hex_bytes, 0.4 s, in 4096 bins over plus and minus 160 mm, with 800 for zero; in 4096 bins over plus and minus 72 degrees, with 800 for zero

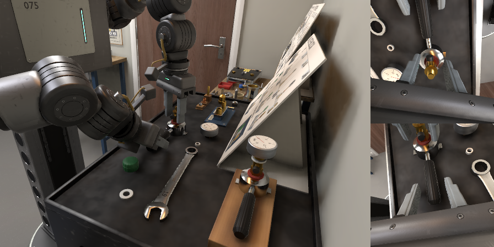R -64 316 510, 36 67 65, 87 0 -49, 46. L -19 282 594, 0 100 0, -63 0 78, 44. Camera 337, 2 46 89, 100 -4 0

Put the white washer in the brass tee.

8857455488008008009478D577A66285A83677BA2E
